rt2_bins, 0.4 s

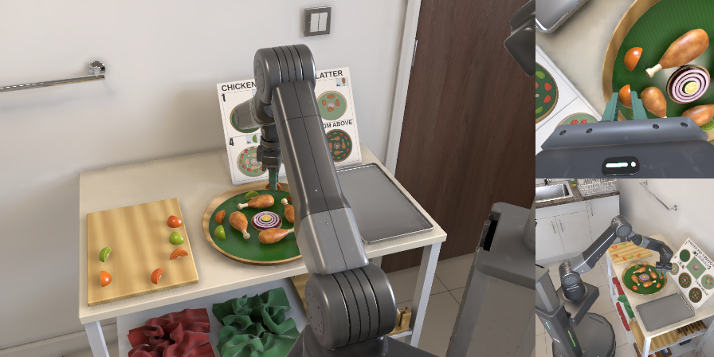R 466 -491 47, 0 0 -100, -33 94 0, 20. Base. Camera -109 560 866, 41 -72 -56, -87 -49 -1

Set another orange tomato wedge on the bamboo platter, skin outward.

0 128 127 109 129 127 128 173 128 128 128
